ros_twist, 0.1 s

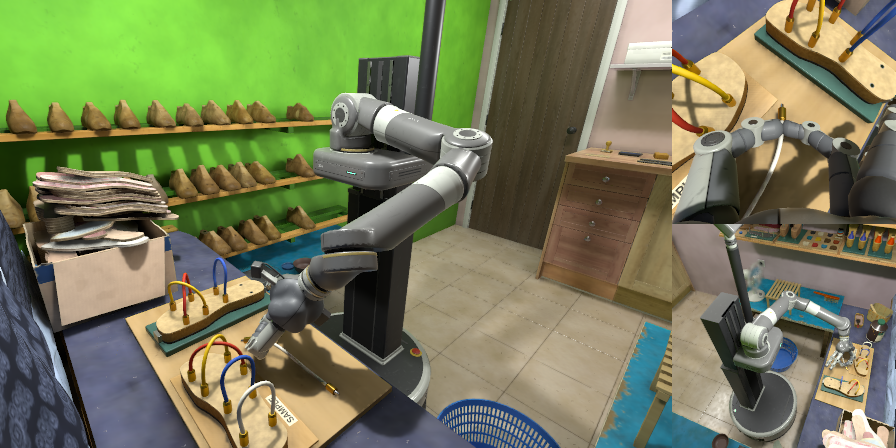R 571 234 47, 29 -57 -77, -81 -57 11, 0, tips 0 -13 160, 30 125 157, 0 6 162, -30 125 157. Base. Camera 861 732 498, -66 -66 -36, -71 70 3

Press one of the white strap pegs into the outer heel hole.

twist: {linear: {x: 0.003, y: 0.020, z: 0.089}, angular: {x: 0.00, y: 0.00, z: 0.00}}
gripper: {position: 0.000}
thumb: {thumb_x: 0.000, thumb_y: 0.051, thumb_z: -0.030}
index: {index_x: 0.000, index_y: -0.030, index_z: 0.030}
middle: {middle_x: 0.000, middle_y: -0.079, middle_z: -0.060}
ring: {ring_x: 0.000, ring_y: -0.040, ring_z: 0.030}
cmd_vel: {linear: {x: 0.000, y: 0.000}, angular: {z: 0.00}}
